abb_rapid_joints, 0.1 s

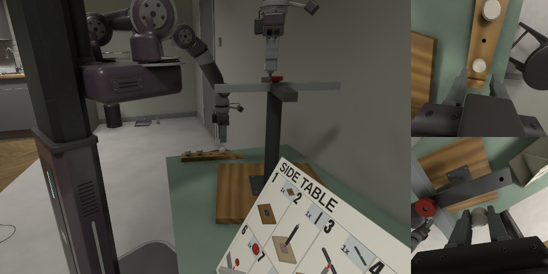R joints 38 -4 30 114 1 41 -163, 291 -366 438, 0 2 -100, -83 -56 -1, 31. L joints -21 77 22 51 0 30 163, 502 16 97, 0 0 -100, 62 78 0, 43. Torso joints 759. Base. Camera -306 -755 478, 64 70 -32, 73 -68 -4
T_ROB_R: MoveAbsJ [38.0,-3.9,30.2,113.6,1.1,40.7,-162.6], vmax, fine, tool0;
T_ROB_R: g_MoveTo 30.6;
T_ROB_L: MoveAbsJ [-21.4,77.2,21.7,50.9,-0.1,29.8,162.9], vmax, fine, tool0;
T_ROB_L: g_MoveTo 43.1;
Set_torso [758.7];
Set_base [0.0,0.0,0.0];

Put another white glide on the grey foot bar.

T_ROB_R: MoveAbsJ [44.8,-2.2,30.1,112.0,0.2,40.5,-164.5], vmax, fine, tool0;
T_ROB_R: g_MoveTo 25.8;
T_ROB_L: MoveAbsJ [-21.4,77.1,21.8,51.1,-0.1,29.4,162.8], vmax, fine, tool0;
Set_base [0.0,-0.3,0.0];
